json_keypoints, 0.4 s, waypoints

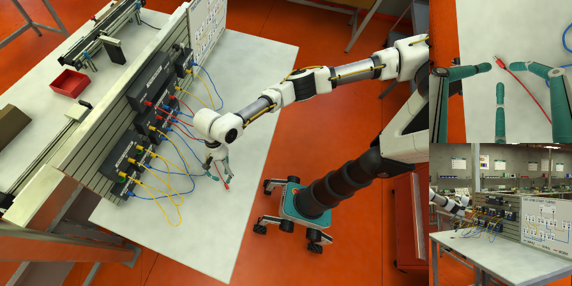R 537 203 78, -28 19 -94, 78 -52 -34, 36, tips 0 -25 200, 21 12 200, -22 12 199. Base. Camera 492 507 899, 14 -47 -87, -95 -31 2
{"arm": {"points": [570.4, 180.8, 190.5, 514.6, 218.0, 87.1, 558.8, 188.6, 68.1], "thumb": [0.0, -24.6, 199.8], "index": [21.3, 12.2, 199.6], "middle": [-21.6, 12.0, 199.3]}, "base": [0.0, 0.0, 0.000]}

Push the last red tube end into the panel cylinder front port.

{"arm": {"points": [567.7, 179.4, 186.1, 513.7, 219.6, 83.0, 555.6, 189.0, 64.0], "thumb": [0.0, -23.1, 199.7], "index": [19.8, 11.7, 199.6], "middle": [-20.6, 11.4, 199.3]}, "base": [0.1, 0.1, 0.000]}
